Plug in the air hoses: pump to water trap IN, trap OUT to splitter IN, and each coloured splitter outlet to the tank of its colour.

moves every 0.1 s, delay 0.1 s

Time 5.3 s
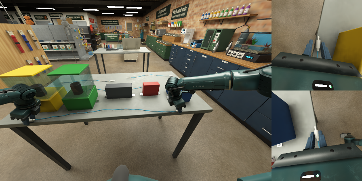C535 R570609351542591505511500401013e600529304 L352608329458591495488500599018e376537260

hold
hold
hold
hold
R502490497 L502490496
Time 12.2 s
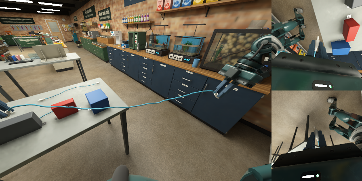C535 R596565334466594496514500401013e631533266 L384565305534594504486500599013e368534230

B542459435
B543459434
B542459434
B541460436
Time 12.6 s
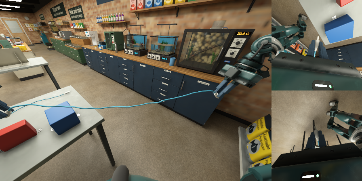C535 R596565334466594496514500401013e631533266 L384565305534594504486500599013e368534230

B540462440
B537466444
B533469449
B529473455
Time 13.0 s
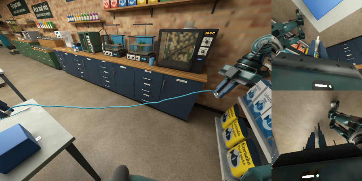C535 R595565334466594495514500401013e631533266 L384565304534594504486501599013e367534230

B525477462
B520482471
B515487479
B509493488
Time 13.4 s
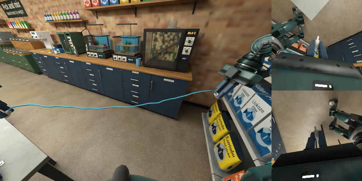C535 R595565334466594495514500401013e630533266 L384565304534594504486501599013e367534230

hold
B503500502
B506499505
B512498508
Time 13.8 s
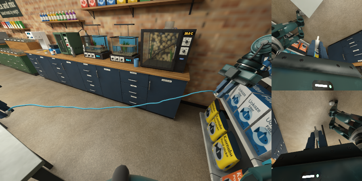C534 R595565334466594496514500401013e631533267 L384565305534594505486500599013e368534231

B516498511
B521498514
B525498517
B529497520
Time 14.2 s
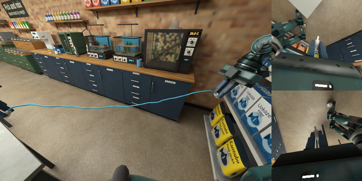C534 R595565334466594496514500401013e631533266 L384565305534594505486500599013e368534231

B533497522
B537496525
B541496528
B544496531
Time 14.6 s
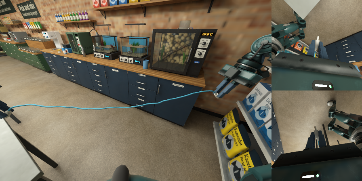C534 R595565334466594495514500401013e630533266 L384565305534594505486500599013e367534230

B548497533
B551496535
B554496537
B557495540
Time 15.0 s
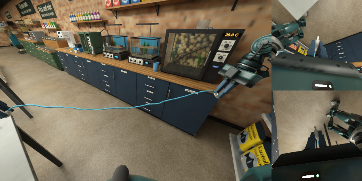C534 R595565334466594495514500401013e630533266 L384565305534594505486500599013e367534230

B561496542
B564495544
B566495546
B568495547
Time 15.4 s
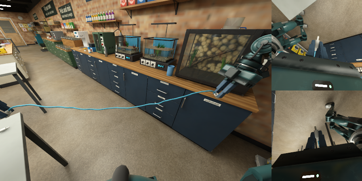C535 R595565334466594495514500401013e630533266 L384565305534594505486500599013e367534230

B570496548
B572496549
B574495551
B575495552
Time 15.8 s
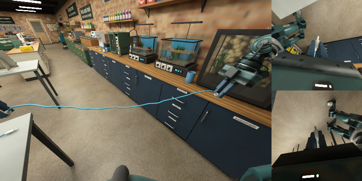C534 R595565334466594495514500401013e630533266 L384565305534594505486500599013e367534230

B576495553
B578495554
B579495554
B579495554
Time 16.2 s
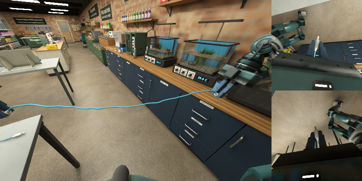C535 R595565334466594495514500401013e630533266 L384565305534594505486500599013e367534230

B578495554
B579495555
B579495555
B579495554
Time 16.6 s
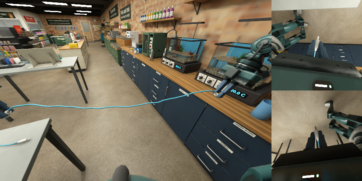C534 R595565334466594495514500401013e630533266 L384565305534594505486500599013e367534230

B577495553
B576495553
B575495552
B574495551
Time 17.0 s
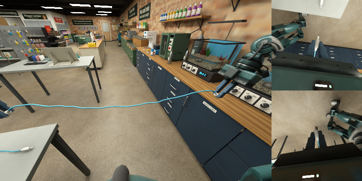C535 R595565334466594495514500401013e630533266 L384565305534594505486500599013e367534230

B572495550
B570495548
B568495546
B566495545
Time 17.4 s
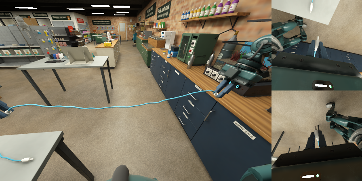C535 R595565334466594495514500401013e630533266 L384565305534594505486500599013e367534230

B564496544
B560496542
B557496540
B555495538
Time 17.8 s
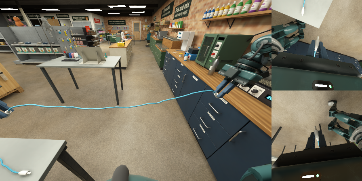C535 R595565334466594495514500401013e631533266 L384565305534594504486500599013e368534230

B552496535
B548496533
B544496531
B540496528
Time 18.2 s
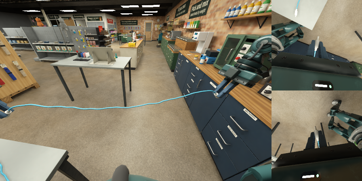C535 R595565334466594495514500401013e631533266 L384565305534594504486500599013e368534230

B536497525
B532497522
B529497520
B525498517
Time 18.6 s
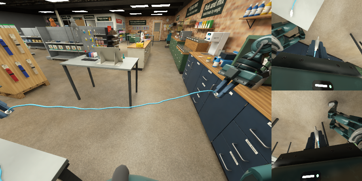C535 R595565334466594495514500401013e631533266 L384565305534594504486500599013e368534230

B520498514
B515498511
B511499508
B508499505
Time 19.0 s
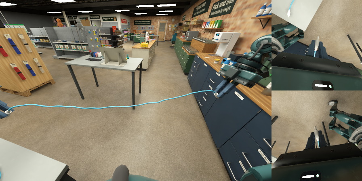C535 R595565334466594495514500401013e630533266 L384565305534594504486500599013e367534230

hold
B503499503
B505498507
B510495513
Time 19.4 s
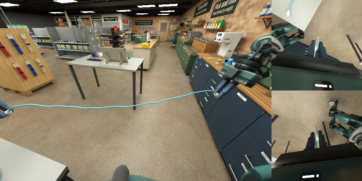C534 R595565334466594496514500401013e630533266 L384565305534594505486500599013e367534231

B515493518
B519491523
B523490528
B527488533
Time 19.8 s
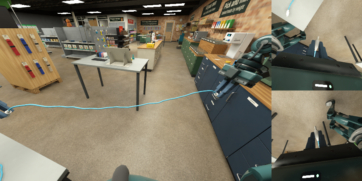C534 R595565334466594496514500401013e630533266 L384565305534594505486500599013e367534230

B531486538
B535484543
B539483548
B543482553
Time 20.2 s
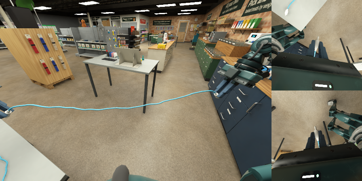C534 R595565334466594496514500401013e630533266 L384565305534594505486500599013e367534230

B546480557
B549479560
B553478564
B556477568
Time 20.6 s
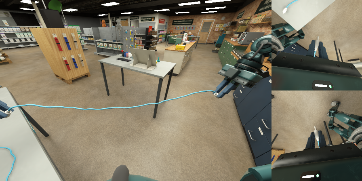C534 R595565334466594495514500401013e630533266 L384565305534594505486500599013e367534231

B559476571
B561475574
B563474577
B565474580
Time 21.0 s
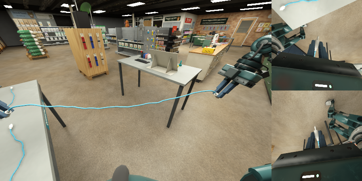C534 R595565334466594495514500401013e630533266 L384565305534594505486500599013e367534230

B568473582
B569473584
B570472585
B571472587
